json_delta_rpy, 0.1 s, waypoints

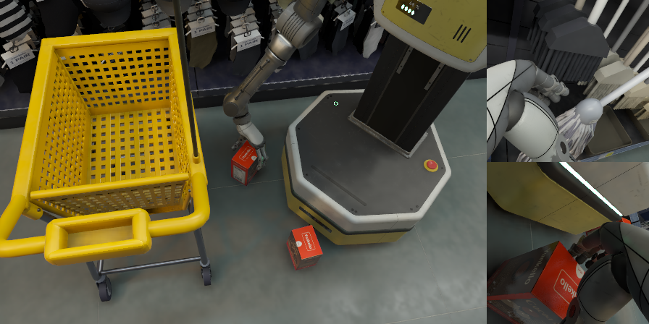R 240 -335 129, 35 0 -94, -11 99 -5, 104, tips 9 -10 133, 25 113 135, 6 113 136, -11 113 132. L 537 448 593, 54 -62 -57, -70 -70 10, 104, tips 9 10 133, 25 -112 135, 6 -113 135, -11 -113 131. Camera 863 119 1426, -39 -30 -87, -65 76 4

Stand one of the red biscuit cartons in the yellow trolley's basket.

{"right": {"position": {"x": -0.1, "y": -0.1, "z": -10.0}, "rotation": {"roll": -0.4, "pitch": 0.4, "yaw": -0.9}, "thumb": {"thumb_x": 0.5, "thumb_y": 1.9, "thumb_z": 0.7}, "index": {"index_x": 0.0, "index_y": -2.0, "index_z": 0.5}, "middle": {"middle_x": -0.1, "middle_y": -0.4, "middle_z": -0.8}, "ring": {"ring_x": 0.1, "ring_y": -0.4, "ring_z": -0.1}}, "left": {"position": {"x": -0.4, "y": 0.5, "z": -0.5}, "rotation": {"roll": 0.0, "pitch": -0.1, "yaw": 0.0}}}
